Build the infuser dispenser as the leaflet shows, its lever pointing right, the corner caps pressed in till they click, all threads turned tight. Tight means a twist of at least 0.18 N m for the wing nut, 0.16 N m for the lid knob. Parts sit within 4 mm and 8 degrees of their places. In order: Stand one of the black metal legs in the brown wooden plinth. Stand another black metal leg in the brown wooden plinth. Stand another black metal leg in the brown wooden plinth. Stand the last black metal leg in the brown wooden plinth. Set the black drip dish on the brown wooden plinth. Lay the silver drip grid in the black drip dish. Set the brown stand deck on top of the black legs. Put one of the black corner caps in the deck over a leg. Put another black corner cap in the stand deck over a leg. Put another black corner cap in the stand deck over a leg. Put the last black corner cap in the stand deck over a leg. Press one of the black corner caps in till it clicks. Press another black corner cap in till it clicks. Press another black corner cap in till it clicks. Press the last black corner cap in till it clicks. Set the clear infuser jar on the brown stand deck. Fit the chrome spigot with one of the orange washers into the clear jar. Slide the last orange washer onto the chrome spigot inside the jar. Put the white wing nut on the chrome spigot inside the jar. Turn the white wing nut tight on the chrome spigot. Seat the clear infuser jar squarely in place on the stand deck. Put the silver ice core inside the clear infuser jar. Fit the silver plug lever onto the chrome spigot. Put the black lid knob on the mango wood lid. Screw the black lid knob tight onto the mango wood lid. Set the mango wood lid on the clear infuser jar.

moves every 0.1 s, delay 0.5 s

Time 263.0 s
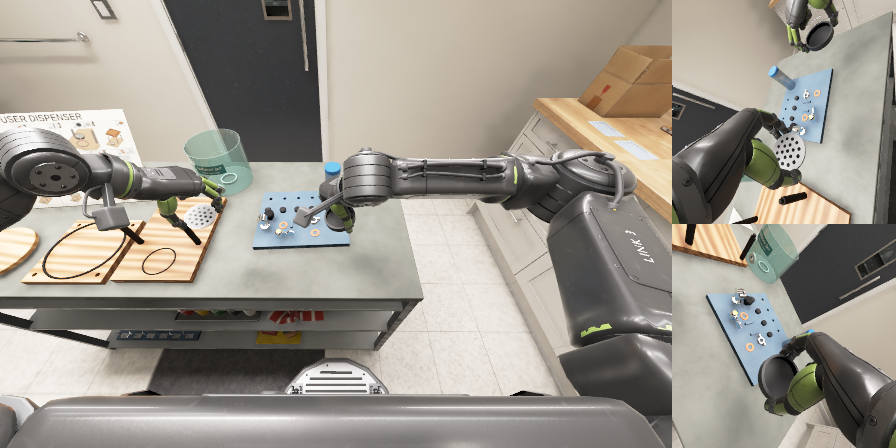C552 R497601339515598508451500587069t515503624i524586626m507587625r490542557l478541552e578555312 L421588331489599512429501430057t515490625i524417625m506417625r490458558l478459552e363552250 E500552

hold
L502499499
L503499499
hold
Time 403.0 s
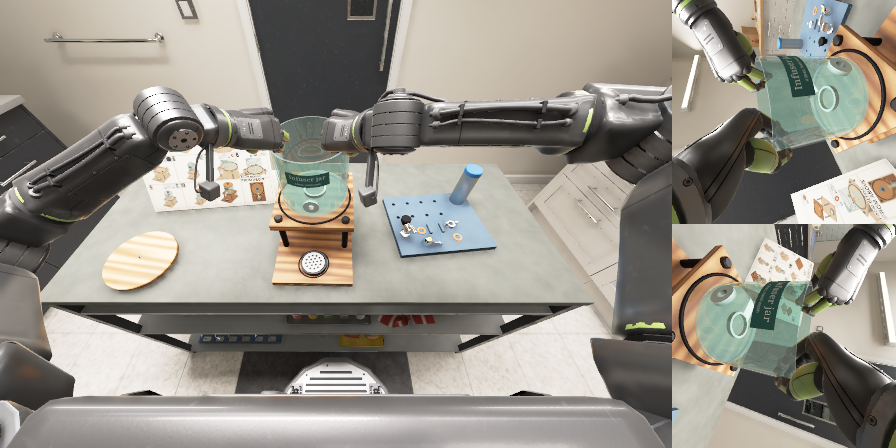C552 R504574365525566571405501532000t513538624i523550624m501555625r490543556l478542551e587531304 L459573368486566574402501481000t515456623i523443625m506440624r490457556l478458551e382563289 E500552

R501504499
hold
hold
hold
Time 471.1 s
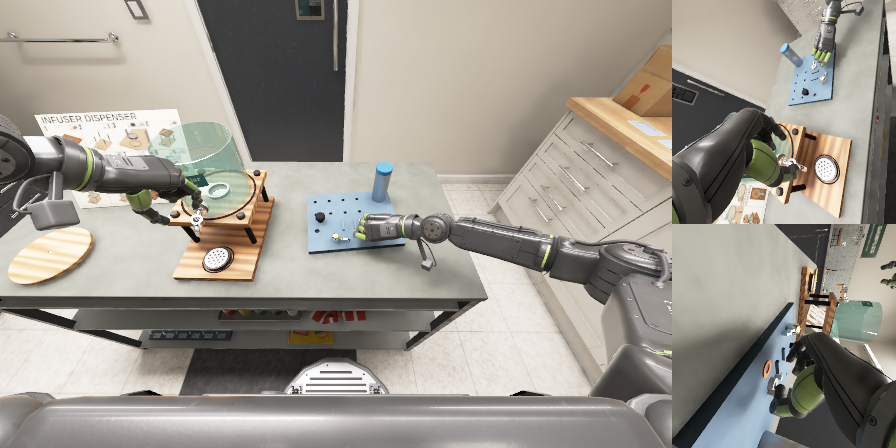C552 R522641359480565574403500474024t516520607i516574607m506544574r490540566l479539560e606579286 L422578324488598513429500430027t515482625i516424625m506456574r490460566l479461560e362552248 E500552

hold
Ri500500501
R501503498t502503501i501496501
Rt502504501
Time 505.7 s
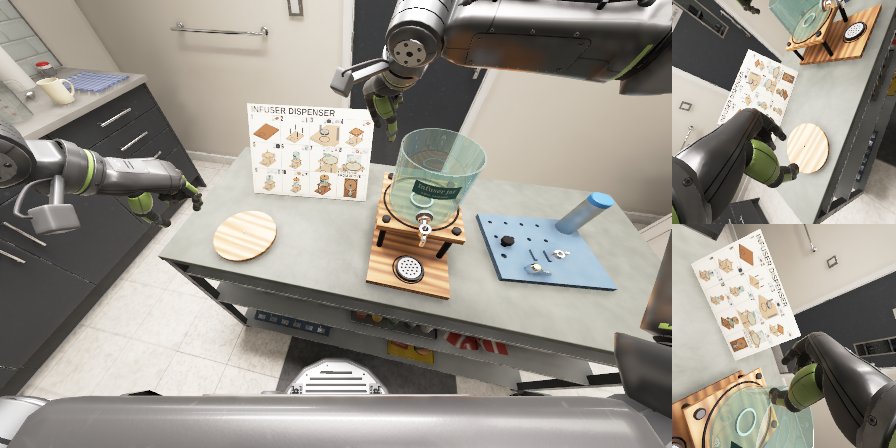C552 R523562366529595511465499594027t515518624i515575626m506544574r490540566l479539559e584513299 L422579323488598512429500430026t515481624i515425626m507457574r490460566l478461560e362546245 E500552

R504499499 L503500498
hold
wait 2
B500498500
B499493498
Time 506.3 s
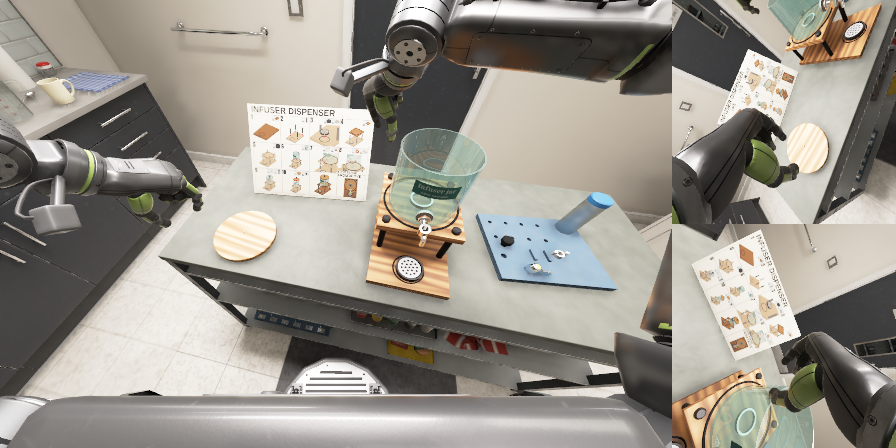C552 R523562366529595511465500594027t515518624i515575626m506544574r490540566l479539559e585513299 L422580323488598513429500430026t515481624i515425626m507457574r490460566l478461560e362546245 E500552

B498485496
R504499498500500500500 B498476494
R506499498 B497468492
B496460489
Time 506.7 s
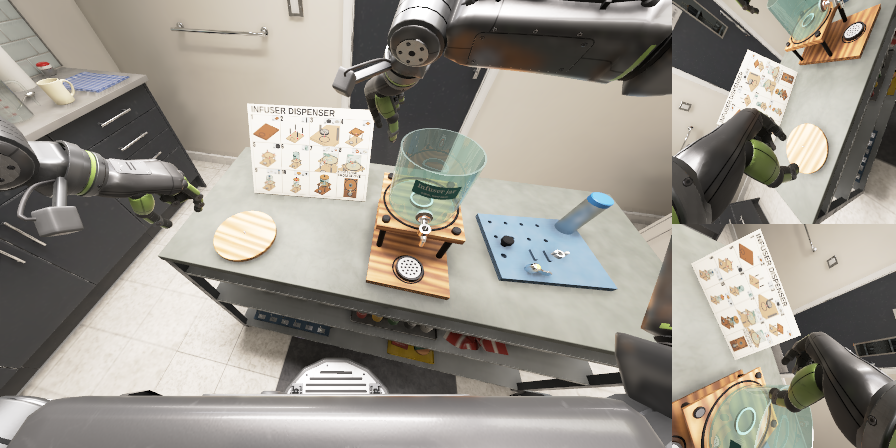C552 R523562366529595511465500594027t515518624i515575626m506544574r490540566l479539559e585513299 L422580323488598513429500430026t515481624i515425626m507457574r490460566l478461560e363546245 E500552

B495453487
B494447486
B493443485
B493439484
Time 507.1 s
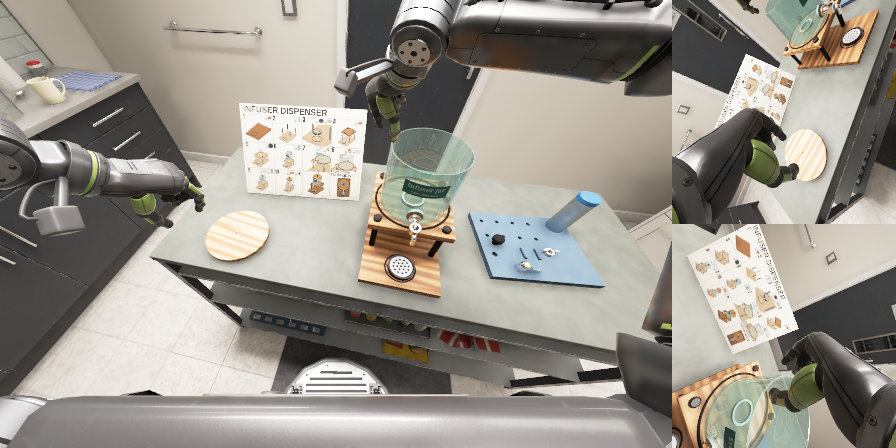C552 R524562366529595511465500594027t515518624i515575626m506544574r490540566l479539559e584513299 L424580323488598513429500430026t515481624i515425626m507457574r490460566l478461560e362545245 E500552

B493436483
B492433482
B492432482
B492432482
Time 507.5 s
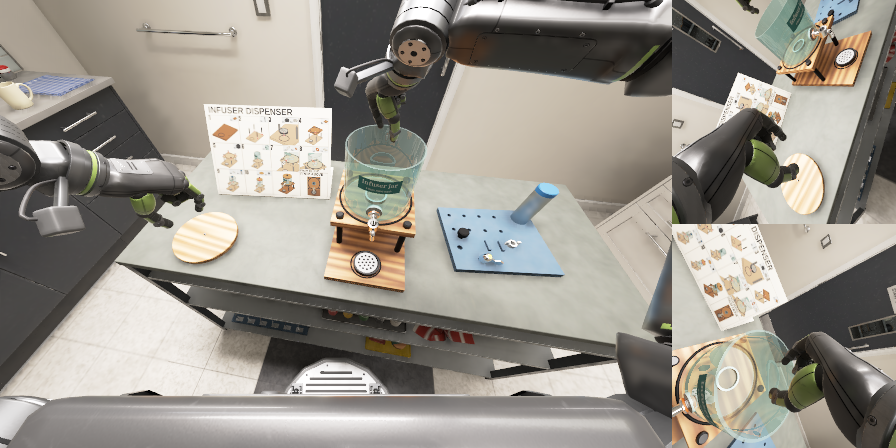C552 R524562366529595511465500594027t515518624i515575626m506544574r490540566l479539559e586513298 L423580323488598513429500430026t515481624i515425626m507457574r490460566l478461560e363545245 E500552

B492434482
B493435483
B493439484
B494444485
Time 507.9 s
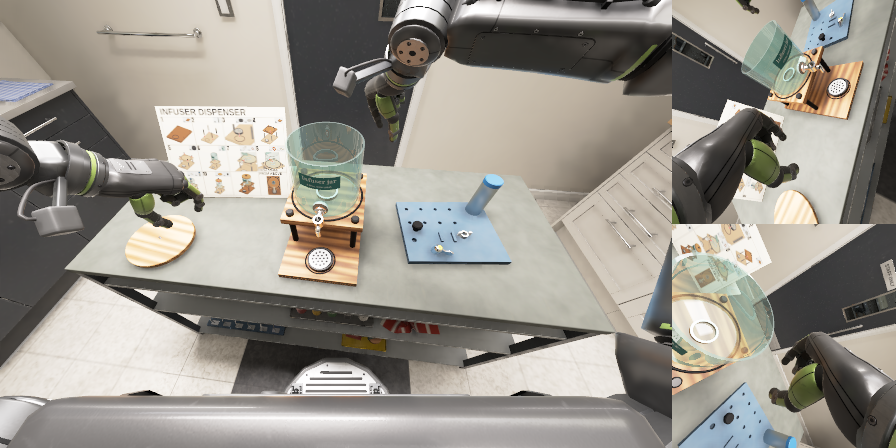C552 R524562366529595511465500594027t515518624i515575626m506544574r490540566l479539559e585513298 L423580323488598513429500430026t515481624i515425626m507457574r490460566l478461560e363545245 E500552

B494449486
B495455488
B496462490
B497470492
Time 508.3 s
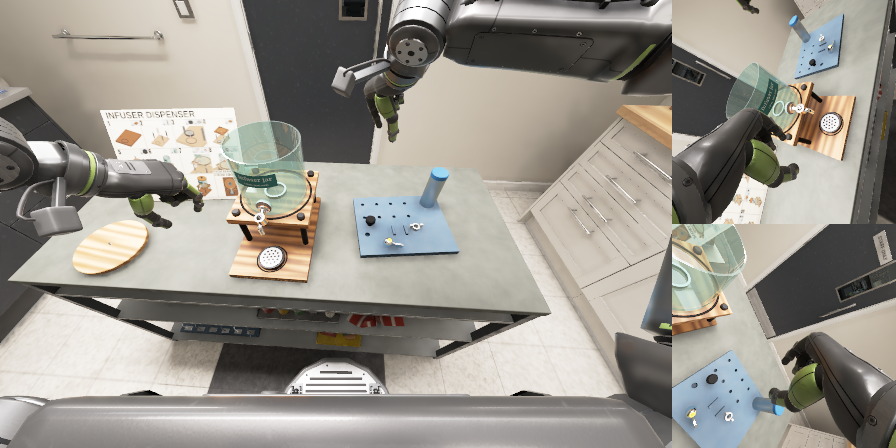C552 R523562366529595511465500594027t515518624i515575626m506544574r490540566l479539559e584513299 L422579323487598513429500430026t515481624i515425626m507457574r490460566l478461560e362546245 E500552

B498478494
B498486496
hold
hold
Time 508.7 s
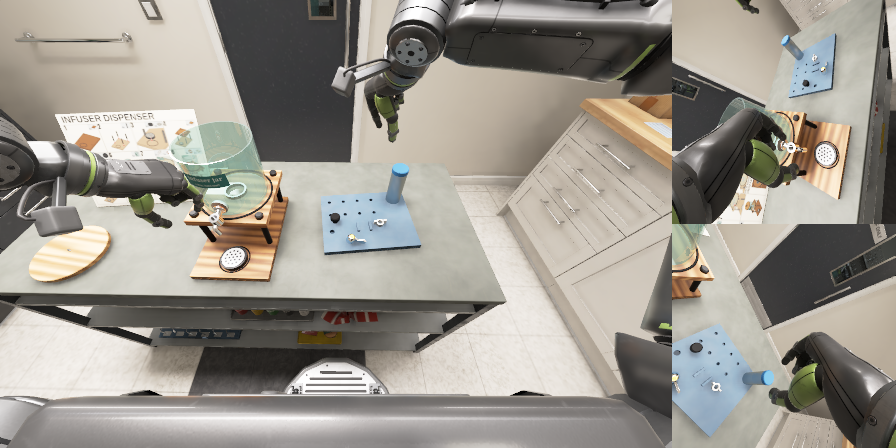C552 R523562366529595511465500594027t515518624i515575626m506544574r490540566l479539559e583513299 L422579323487598513429500430026t515481624i515425626m507457574r490460566l478461560e361546245 E500552

hold
hold
hold
L503498499500500500500
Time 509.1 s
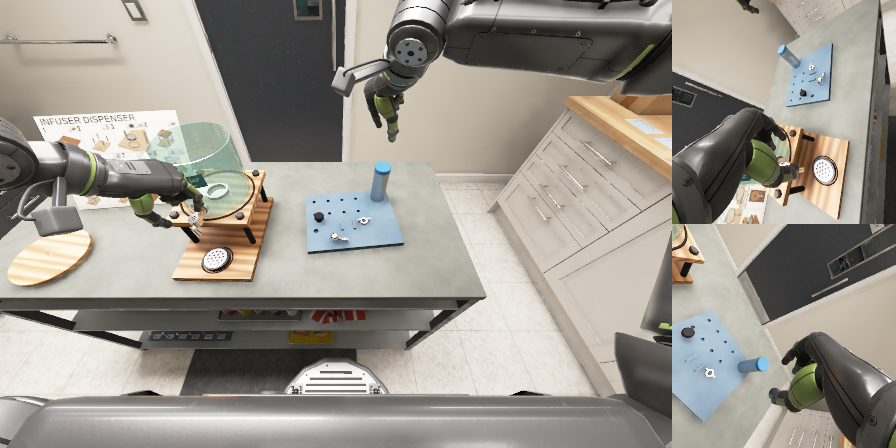C552 R523562366529595511465500594027t515518624i515575626m506544574r490540566l479539559e583513299 L422579323487598513429500430026t515481624i515425626m507457574r490460566l478461560e361546245 E500552

hold
hold
hold
R499512499501500497500
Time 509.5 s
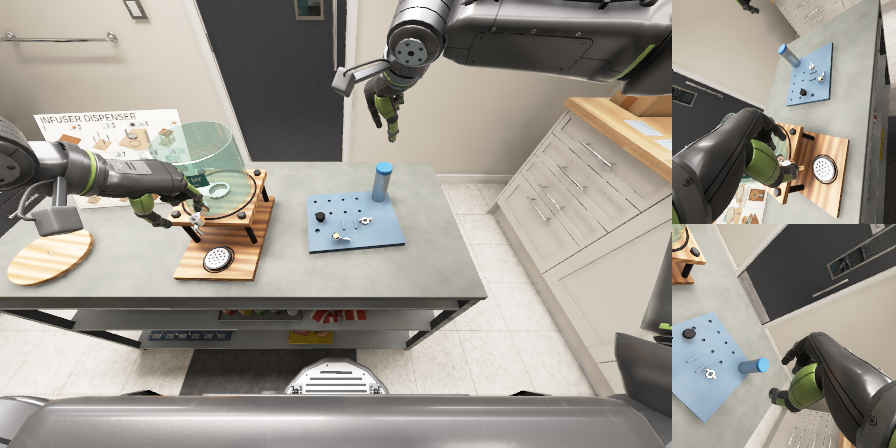C552 R523562366529595511465500594027t515518624i515575626m506544574r490540566l479539559e585513299 L423580323488598513429500430026t515481624i515425626m507457574r490460566l478461560e363546245 E500552

R499526500503499494500
R499541501504498491500
R498550501505498489500e484513514
R497555500506498487500e478516517
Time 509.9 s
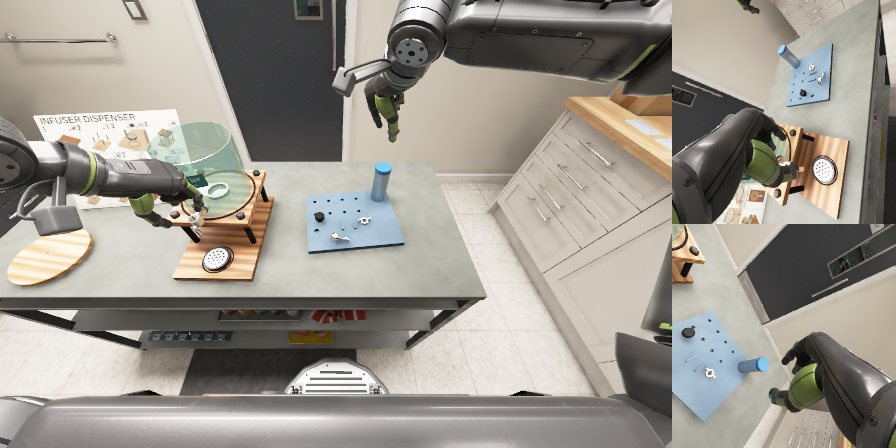C552 R523562366529595511465500594027t515518624i515575626m506544574r490540566l479539559e584513299 L422580323488598512429500430026t515481624i515425626m507457574r490460566l478461560e362546245 E500552

R496555500506498487500e475519518
R496554501506498488500e473523518
R497555501506498488500e470528518
R497555501506498488500e473537517
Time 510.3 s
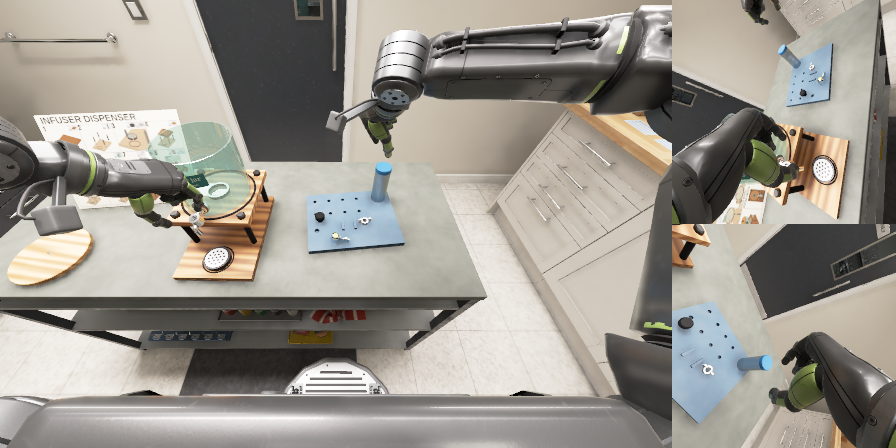C552 R523578367540590516463500593027t515518624i515575626m506544574r490540566l479539559e580518303 L422580323488598512429500430026t515481624i515425626m507457574r490460566l478461560e362546245 E500552

R497555501506498487500e477553516
R497555501506498487500e482564512
R497553501506498488500e485566506 Le500499500
R498545500505499490500e488558500
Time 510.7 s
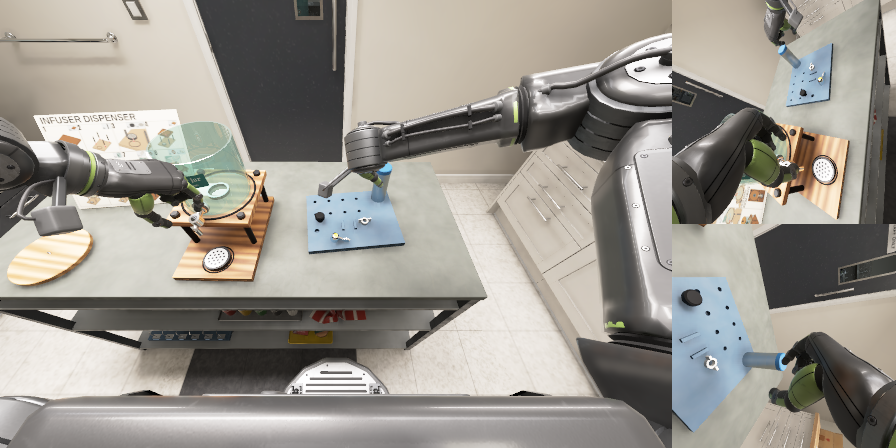C552 R521602368556579525460499592027t515518624i515575626m506544574r490540566l479539559e569527311 L422580323488598512429500430026t515481624i515425626m507457574r490460566l478461560e363546245 E500552

R499532499503499493500e491545497
R500517499502499496500e496525497
hold
hold
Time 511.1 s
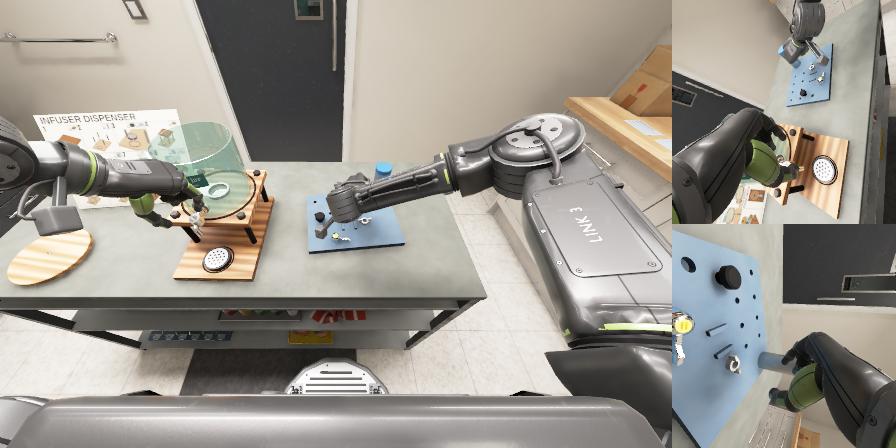C552 R520625369569565532458500591027t515518624i515575626m506544574r490540566l479539559e561552316 L423580323488598512429500430026t515481624i515425626m507457574r490460566l478461560e363545245 E500552

hold
R502509499500500501500e503512497
R502518498e502522495
R502520497e500521495
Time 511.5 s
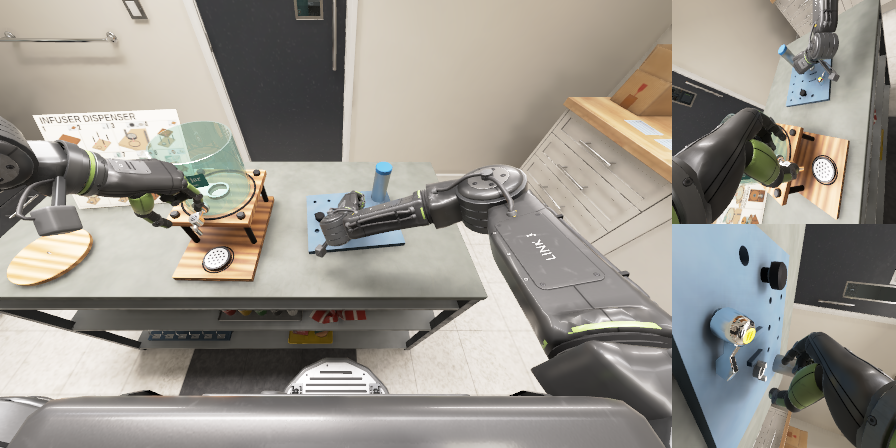C552 R520634369573558535457500590027t515518624i515575626m506544574r490540566l479539559e559564315 L423579323488598513429500430026t515481624i515425626m507457574r490460566l478461560e363545245 E500552

R501516498e497513497
R501509499
hold
hold
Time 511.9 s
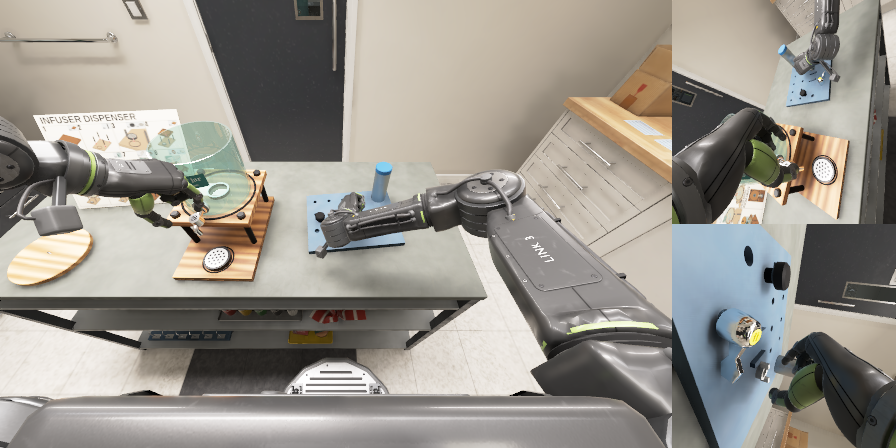C552 R520639369573559535457500590027t515518624i515575626m506544574r490540566l479539559e560569314 L423580323488598512429500430026t515481624i515425626m507457574r490460566l478461560e363545245 E500552

hold
Rt500505500i500494500
hold
Rt500505500i500494500
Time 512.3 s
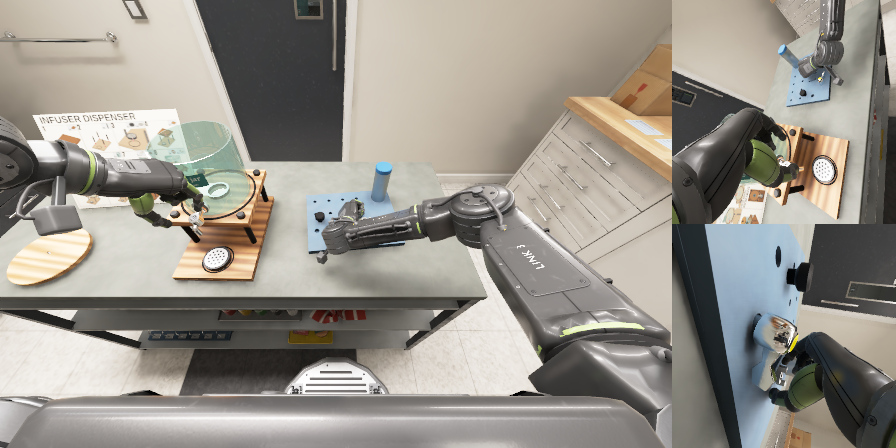C552 R520642368573559535457500590027t515518624i515575626m506544574r490540566l479539559e559572313 L423579323488598512429500430026t515481624i515425626m507457574r490460566l478461560e363545245 E500552

Rt500504500i500494500
Rt500504500i500494500
Ri500494500
Rt500504500i501493500
Rt500504500i501493500
Rt500501500
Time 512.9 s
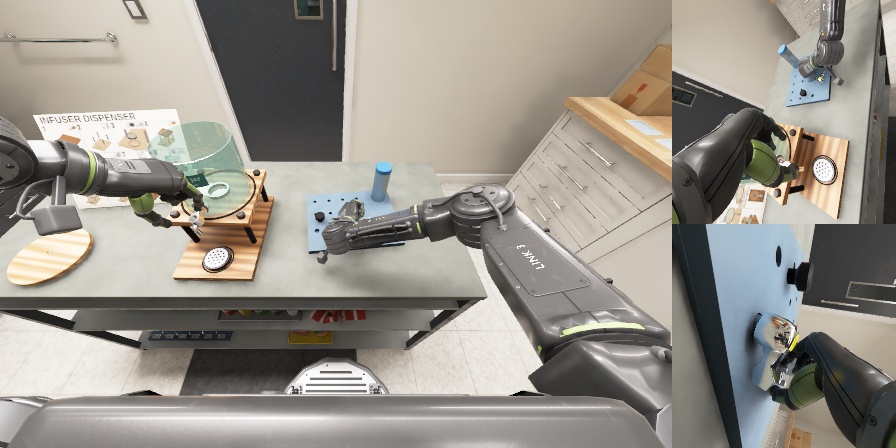C552 R520642368573559535457500590019t515523624i515569626m506544574r490540566l479539559e559572313 L423579323488598512429500430026t515481624i515425626m507457574r490460566l478461560e363545245 E500552

Rt501505499i501494498m500500499r500500499
Rt501511497i502489496m500500497r500500497l500500498
Rt501516496i502486495
Rt501515496i502487495m500500497r500500497l501500497
